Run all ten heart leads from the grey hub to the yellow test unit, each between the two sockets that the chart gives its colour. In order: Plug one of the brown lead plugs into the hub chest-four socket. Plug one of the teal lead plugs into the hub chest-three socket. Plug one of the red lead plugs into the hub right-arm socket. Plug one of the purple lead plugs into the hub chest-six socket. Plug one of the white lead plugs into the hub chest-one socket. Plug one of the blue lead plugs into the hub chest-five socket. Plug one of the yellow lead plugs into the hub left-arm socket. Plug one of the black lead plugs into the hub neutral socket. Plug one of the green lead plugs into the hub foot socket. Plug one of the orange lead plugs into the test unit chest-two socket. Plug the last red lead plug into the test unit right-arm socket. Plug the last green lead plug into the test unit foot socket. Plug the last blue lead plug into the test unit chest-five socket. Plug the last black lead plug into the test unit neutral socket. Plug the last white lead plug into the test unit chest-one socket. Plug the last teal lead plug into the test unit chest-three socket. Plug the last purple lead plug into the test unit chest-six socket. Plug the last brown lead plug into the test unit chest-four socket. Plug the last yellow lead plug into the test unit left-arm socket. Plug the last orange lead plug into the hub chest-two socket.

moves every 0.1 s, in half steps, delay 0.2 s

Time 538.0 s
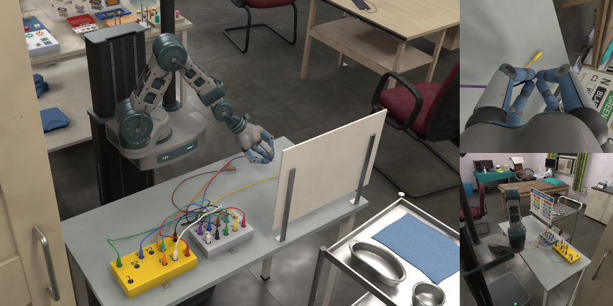C537 R549802647568573495542455421009t500484656i513500654m500511654r482500656e462698640

R466490451500556504500e503496514
R466490451499556503500e508500514
R467492448498556501500e514500514
R470494449497554499500e521504515
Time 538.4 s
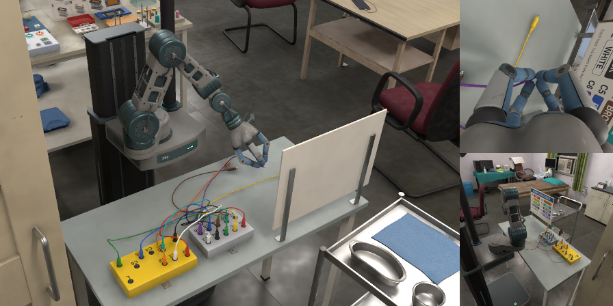C537 R541800636558576471510457410008t500484656i512500654m500511654r482500656e460696642

R469494448497554497500e527504515
R467494448494556496500e530506516
R467496446492556497500e534510517
R468496444492556495500e540512515
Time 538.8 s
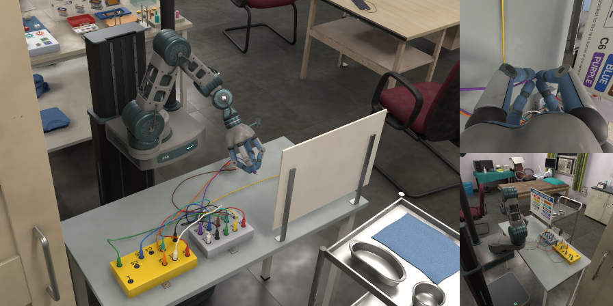C537 R534798624544575450475457413008t500484656i512500654m500511654r482500656e463696645

R466498440492554495500e541512512
R465498436490552495500e540518510
R463500431488552496500t500504498i499500500m500499500r506500497
R463504422486550497500t500503499i501500501m500501501r505500498
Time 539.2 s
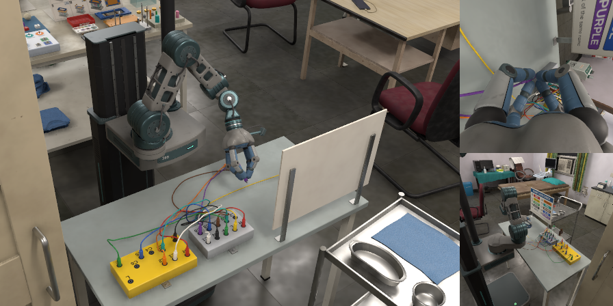C537 R526797612523570433443454432008t500484656i512500654m500511654r482500656e470698647

R463516405490536506500i502500501m500502501r504500498
R464528396495520515500t500501500i503500501m500504501r502500499
R485540422498508511500t500502499i502500500m500502500r504500498
R512546463t500503499i500500499m500500499r505500498
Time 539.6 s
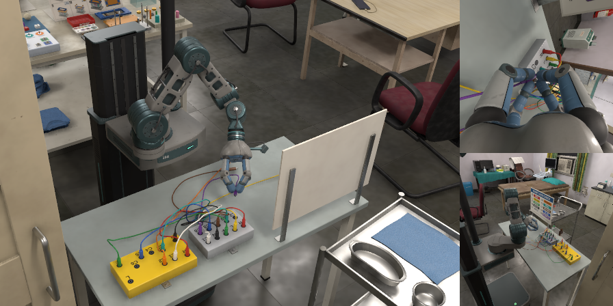C537 R518799594500565424426448456010t500483657i514500655m500512655r482500656e479703646

R518536491t500504498i498500499m500498499r506500497
R508522499i497500499m500497499r507500497
Ri498500500m500498500r506500498
Rt500501499i503500501m500502501r503500499
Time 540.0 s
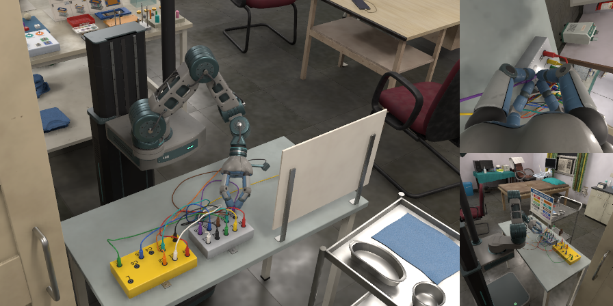C537 R518807586496564423427445459010t500483657i514500654m500513654r482500656e487709642

hold
R500500500
hold
Rt500501500i501500501m500502501r502500499
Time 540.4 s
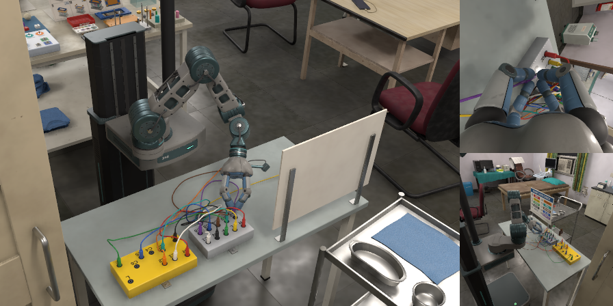C537 R518808586496564423427446458012t500483656i515500655m500514655r481500657e487709642

Rt500499501i503500502m500504502r499500500
Rt500496501i506500502m500507502r497500501
Rt500495501m500507502r496500501
Rt500496500i504500501
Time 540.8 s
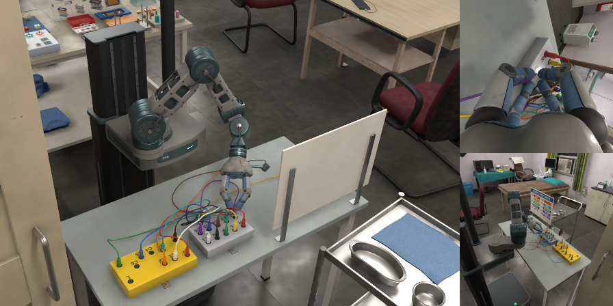C537 R518808586496564423427446458016t500482657i518500656m500516656r480500657e487709642

Rr498500500
R501504502
R500512506
R502516510t500505500i495500500m500495500r504500501
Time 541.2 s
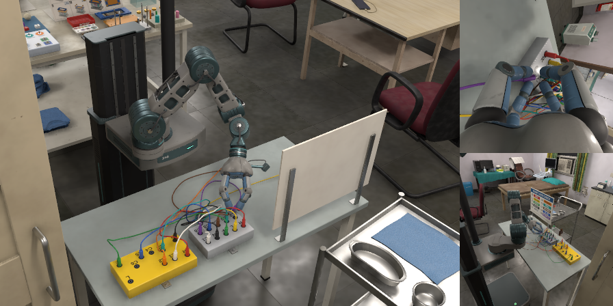C537 R518808586496564423427446458026t500477657i522500657m500522657r478500657e487709642

R502518512t500503500r501500502
R503516507t500499500i495500500m500495500r494500503
R501512504i495500500m500495500
Rt500501499i495500500m500495500
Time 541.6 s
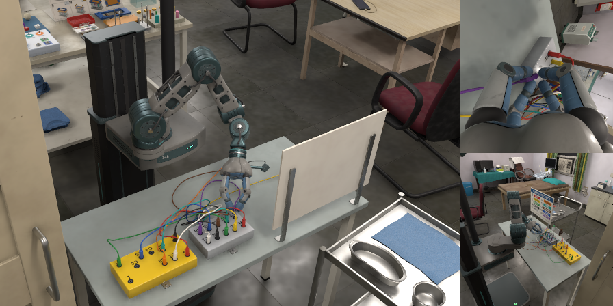C537 R518810588496564423427445459022t500477659i518500657m500518658r488500654e489710644

R503508503i497500500m500495500
R502506506i500500499m500495500
R503506507m500495500
R501500508m500494499
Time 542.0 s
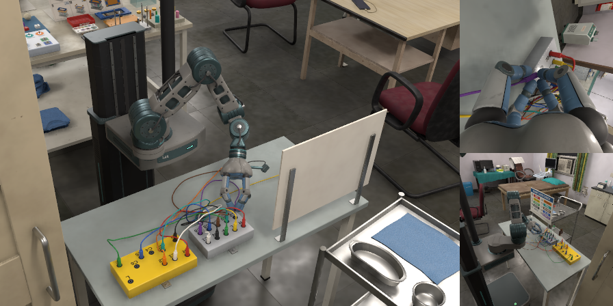C537 R518810588496564423427445459019t500475658i516500658m500513658r488500653e489711644

R501492508i499500500r492500504
R500476506t500505498i494500498m500495497r502500500
R500462506t500507497i491500496m500493495r509500496
R500466504t500505498m500494496r507500497
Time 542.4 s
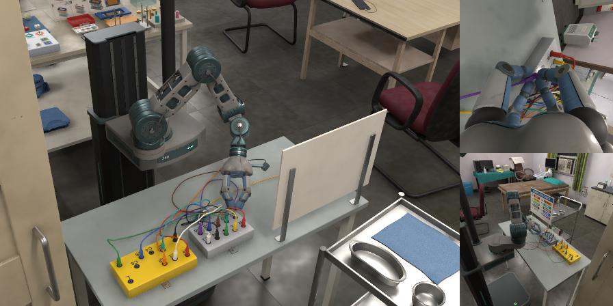C537 R519809590496564423427446458012t500477658i516500657m500508657r480500657e488710645

R499482503t500502502i497500501m500499502r501500502
Rt500501502m500499502
Rt500502501i496500500r501500501
Rt500505500i493500499r505500500
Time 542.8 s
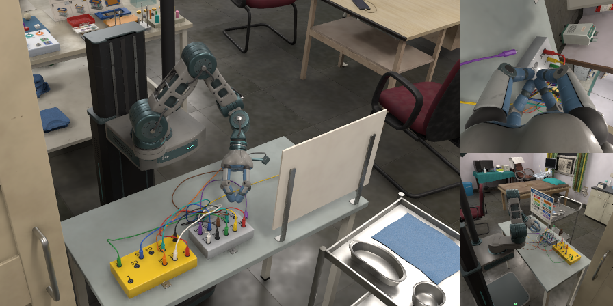C537 R519803591497564423427446458006t500482657i514500658m500507657r484500657e485706644

Rt500505500i492500499r506500500
Rt500505500
Rt500505500i492500498r507500499
Rt500505500r508500499
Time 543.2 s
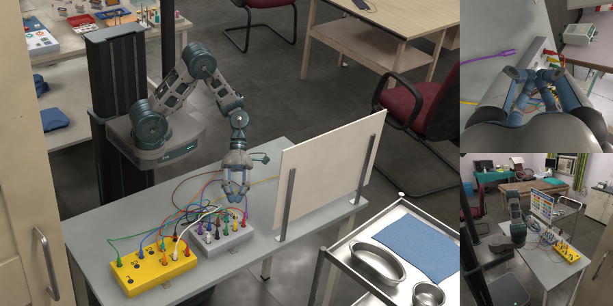C537 R519803591496564423427446458001t500487658i513500660m500508659r486500659e485707644

Rt500506499r508500498
Rt500505497i489500494m500493495r509500495
Rt500505497m500492496r510500495
Rr510500495
R503498501m500493496
R513490517499500498500t500500499i495500496m500498497r505500496
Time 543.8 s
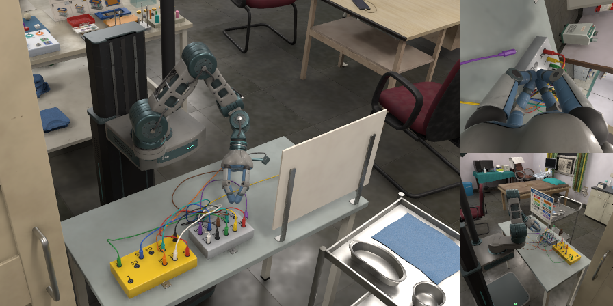C537 R519803591496564423427446458000t500490658i512500660m500508659r488500660e485707644

R526482535497498497500t500492499i505500497m500508498r495500497
R532498545497498499500t500487500i512500498m500515499r489500498
R532524543501500502500t500488500i512500499m500515500r489500499
R521528526
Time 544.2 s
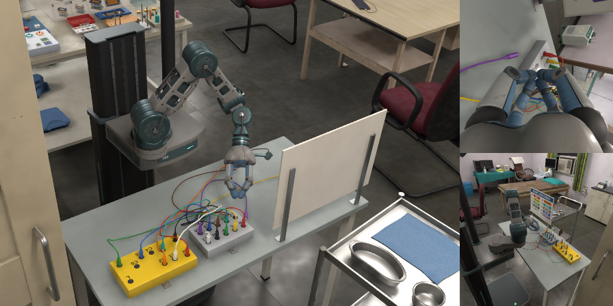C537 R522801595498563423427446458007t500486657i514500658m500512657r486500658e486706646

R509514512503500501500t500497500i504500500
R501502504
hold
Ri499500500m500499500
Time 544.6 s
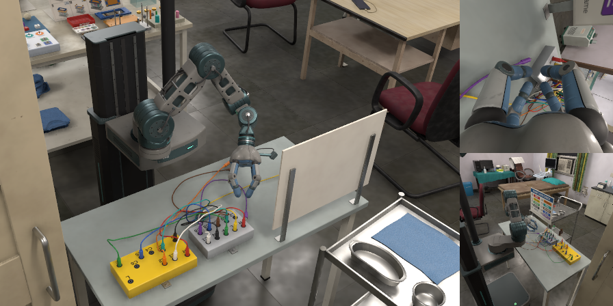C537 R526805600497564423428446458029t500476657i525500658m500524657r476500657e491710650

hold
hold
R505510485
R510520470
R515532460
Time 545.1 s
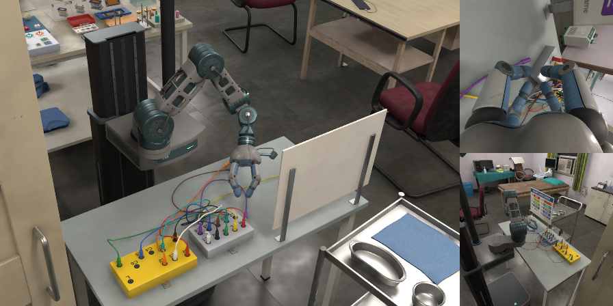C537 R526805600497564424428446457029t500476657i524500658m500524657r476500658e491709650

R515540460
R512540470
R506536483
R502528493
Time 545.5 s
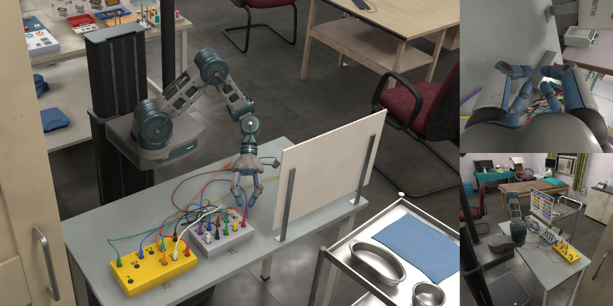C537 R528811593497564423428446458029t500476657i524500658m500524657r476500658e496714647

R499520498
R500510500
R501506502t500504500i494500499m500495500r504500500
R501508502i494500500
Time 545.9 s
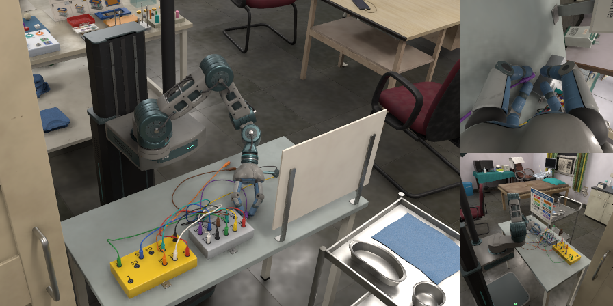C537 R529818591497564423428446458028t500477657i524500658m500524657r477500657e499718646

R500508500t500503501m500495500r503500501
Rt500499501i499500500m500499500r498500501
R499508498t500501499i497500498m500496498r502500499
hold
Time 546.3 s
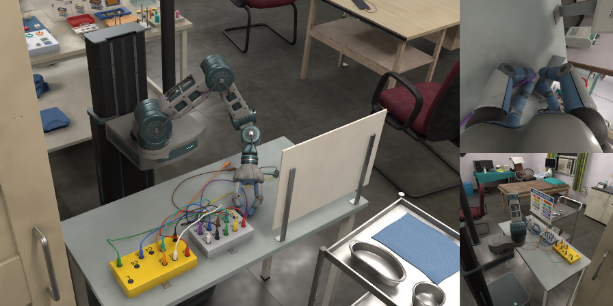C537 R529818591497564423427446457019t500482657i519500658m500519657r481500657e500718646

hold
Rm500499499
hold
hold
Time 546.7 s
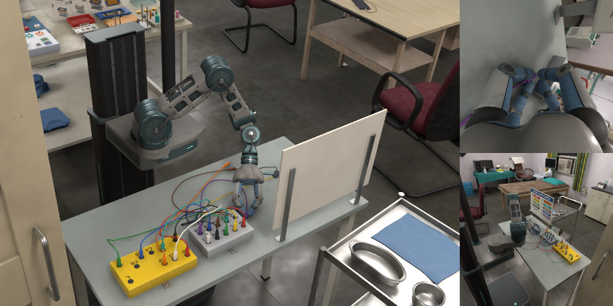C537 R529819591497564423427446457014t500482656i516500656m500516655r482500656e500719646

R500502500
R500498500
R498490501
R498482501
R500470500
R500466500
R500476500
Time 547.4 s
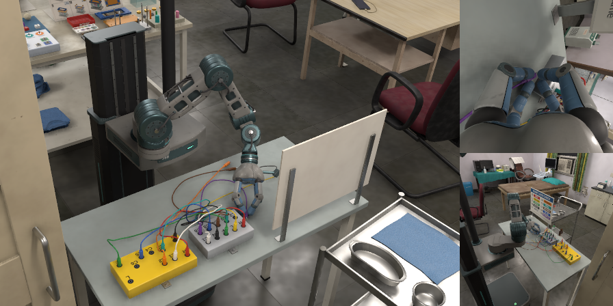C537 R529817591497564424428446457015t500481656i516500656m500516655r481500656e498717646

hold
hold
R500500500
hold
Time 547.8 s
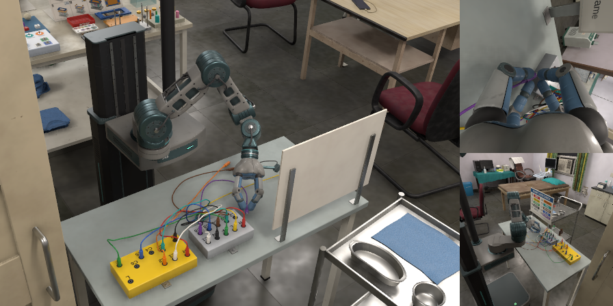C537 R529812591497564424428446457015t500481656i516500656m500516655r481500656e496714645

R496484500
R490458495500502500500
R469434491499506503500
R440424483500510506500
R415436475501512508500i498500499m500499500r503500499
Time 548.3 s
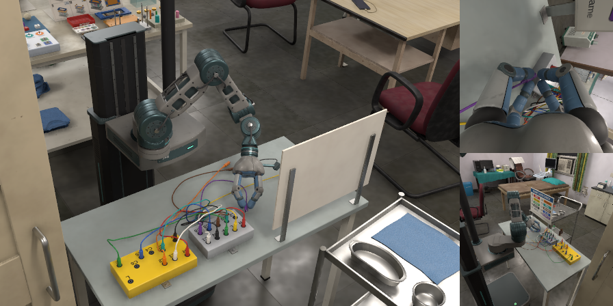C537 R528808591497564424427446457015t500481656i516500656m500516655r481500656e494711645

R398458469500514511500t500502499m500498499r504500498
R426496475499514509500t500503499i496500498m500497499r505500498
R490542491499508498500i496500498m500496498r506500497
R541564506499502492500t500504498i496500498m500496498r507500497e552546512
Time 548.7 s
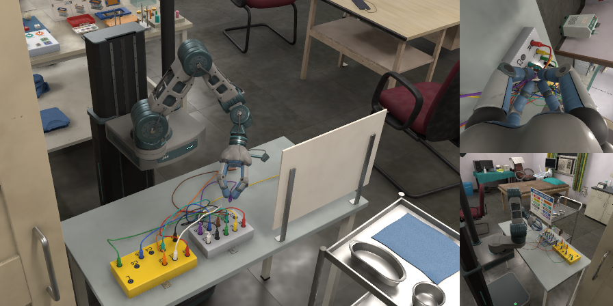C537 R512795586488564424427442463015t500481656i515500655m500515655r482500656e480702640

R554554511498498490500t500503499i498500500m500498500r505500498
R538534511499496492500t500504498i498500499m500498499r506500497
R519520505t500505498i497500499m500497499r507500497
R507512502t500504498i498500499m500498499r506500497
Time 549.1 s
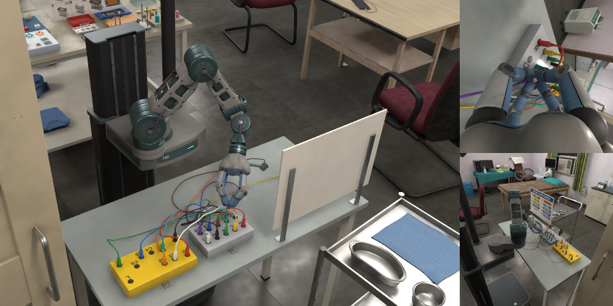C537 R515805586488564424424444466011t500482656i512500654m500512654r483500656e487708641

R502506499t500501500i502500501m500502501r502500499
Ri503500502m500503502r501500500
hold
hold
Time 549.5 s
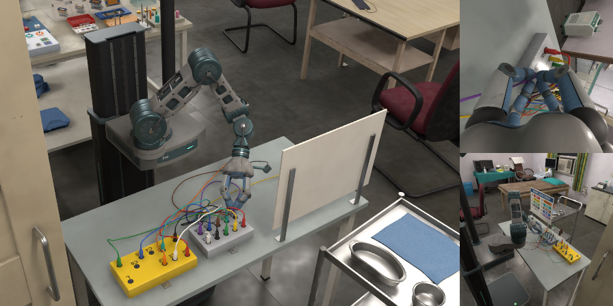C537 R518808586490564424424446465011t500482656i512500654m500512654r483500656e490710642

Rr503500499
Rt500501500i502500500m500502500r501500499
Rt500498500i506500501m500506501r498500500
Rt500496501i508500502m500508502r496500501
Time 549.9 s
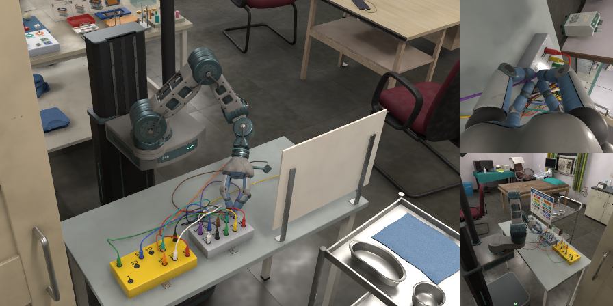C537 R518808586490564424424446464013t500482657i514500656m500514656r482500657e490710642

Rt500496501r496500501
Ri504500501
hold
R500506504
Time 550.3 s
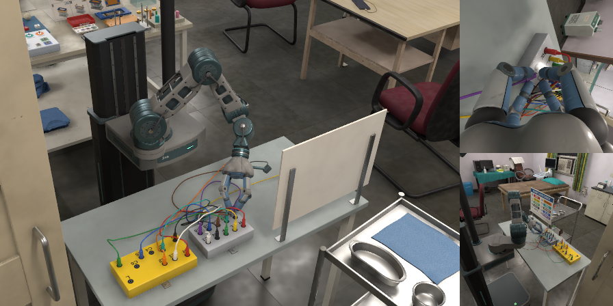C537 R518808586490564424424446464023t500479657i521500657m500521657r479500657e489710642

R499514509t500506500i495500500m500495500r505500500
R502516510
R503514507t500506500i495500500m500494500r505500500
Rt500499500i495500500m500494500r499500500
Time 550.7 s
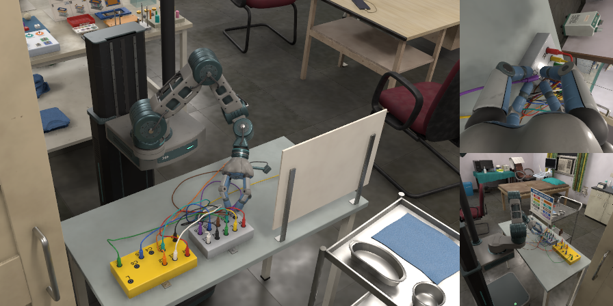C537 R518809587490564424424446464024t500479658i522500658m500522658r478500657e490711643

Ri495500500m500494500
R498500501i495500500m500494500r498500500
Ri495500500m500499500
R500500504t500502499i498500499m500497498r502500499
